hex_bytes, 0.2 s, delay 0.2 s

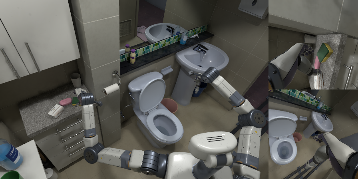R 467 792 804, 0 100 0, 23 0 97, 96, tips 15 -12 123, 21 106 124, 4 106 125, -13 107 122, -28 104 102. L -338 901 737, -58 81 7, 4 11 -99, 72, tips 15 -3 124, 21 -90 126, 4 -90 125, -12 -91 122, -27 -91 109. Camera 988, 4 72 69, 100 -5 0

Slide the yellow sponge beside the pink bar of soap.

8008008008008008000008008008008008008008008008008008008008008008007DF98674979A9337BC410800800800800800800800800800800800800800800800
